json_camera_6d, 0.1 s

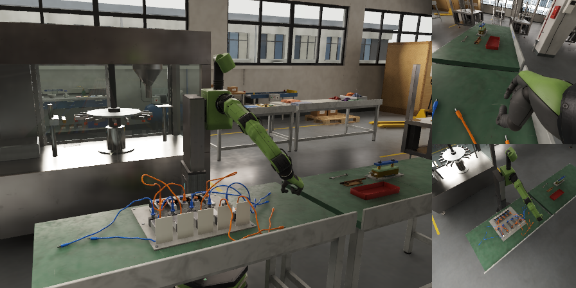R 351 236 1649, -16 80 57, 98 7 18, 9, tips 17 30 106, 18 64 108, 7 43 75, -10 40 66. Base. Camera 1629, 1 -97 -24
{"arm": {"position": [0.351, 0.236, 1.649], "rotation": [-0.110, -0.593, 0.797, 0.981, 0.066, 0.185], "gripper": 0.009, "thumb": [0.017, 0.030, 0.106], "index": [0.018, 0.064, 0.108], "middle": [0.007, 0.043, 0.075], "ring": [-0.010, 0.040, 0.066]}, "base": [0.000, 0.000, 0.000]}

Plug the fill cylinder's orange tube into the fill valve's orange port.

{"arm": {"position": [0.341, 0.256, 1.635], "rotation": [0.046, -0.568, 0.821, 0.987, 0.155, 0.052], "gripper": 0.009, "thumb": [0.017, 0.030, 0.107], "index": [0.018, 0.064, 0.108], "middle": [0.006, 0.043, 0.075], "ring": [-0.010, 0.040, 0.066]}, "base": [0.000, 0.000, 0.000]}
